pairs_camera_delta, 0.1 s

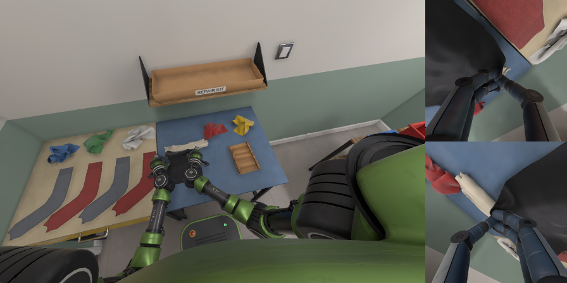R -116 69 917, -21 -15 96, -41 91 6, 0, tips 0 -7 145, 12 2 146, -12 3 147. L -284 103 896, -9 -18 98, -69 -70 -19, 0, tips 0 9 145, 12 -2 146, -12 -2 147. Base. Camera 1669, 0 -53 -85

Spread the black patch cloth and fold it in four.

R: position x=+1 y=+1 z=+0 rotation rx=+0.2 ry=+0.0 rz=+0.0 grip=+1 thumb thumb_x=+0 thumb_y=+28 thumb_z=-17 index index_x=+0 index_y=-20 index_z=-12 middle middle_x=+0 middle_y=-24 middle_z=-14 | L: position x=+0 y=+1 z=+0 rotation rx=+0.2 ry=+0.0 rz=+0.0 grip=+1 thumb thumb_x=+0 thumb_y=-27 thumb_z=-16 index index_x=+0 index_y=+19 index_z=-12 middle middle_x=+0 middle_y=+24 middle_z=-14 | base forward=+0 left=+0 turn_left=+0.0
